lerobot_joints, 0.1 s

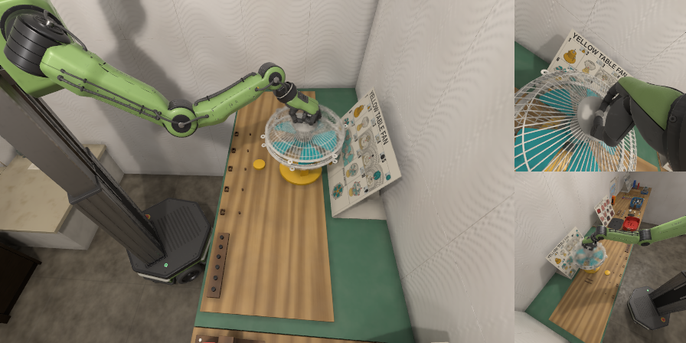R joints 39 24 66 -73 28, 654 -429 262, 1 -4 -100, 78 -62 4, 4, tips 20 33 107, 19 58 108, 6 45 63, -10 43 56. Torso joints 929. Base. Camera 190 -933 887, 28 54 -79, 84 -53 -7
{"j1.pos": 38.8, "j2.pos": 24.2, "j3.pos": 66.1, "j4.pos": -72.6, "j5.pos": 28.1, "grip.pos": 4, "thumb_x.pos": 20.1, "thumb_y.pos": 32.9, "thumb_z.pos": 106.9, "index_x.pos": 19.1, "index_y.pos": 58.3, "index_z.pos": 107.8, "middle_x.pos": 6.1, "middle_y.pos": 45.2, "middle_z.pos": 62.9, "ring_x.pos": -10.3, "ring_y.pos": 43.3, "ring_z.pos": 55.5, "t1.pos": 928.9, "forward.pos": 0.0, "left.pos": 0.0, "turn_left.pos": 0.0}

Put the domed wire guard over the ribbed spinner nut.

{"j1.pos": 38.0, "j2.pos": 23.8, "j3.pos": 64.7, "j4.pos": -70.0, "j5.pos": 25.4, "grip.pos": 0, "thumb_x.pos": 21.4, "thumb_y.pos": 45.2, "thumb_z.pos": 100.9, "index_x.pos": 21.1, "index_y.pos": 45.7, "index_z.pos": 100.1, "middle_x.pos": 6.1, "middle_y.pos": 45.3, "middle_z.pos": 62.9, "ring_x.pos": -10.3, "ring_y.pos": 43.4, "ring_z.pos": 55.4, "t1.pos": 929.0, "forward.pos": 0.0, "left.pos": 0.0, "turn_left.pos": 0.0}
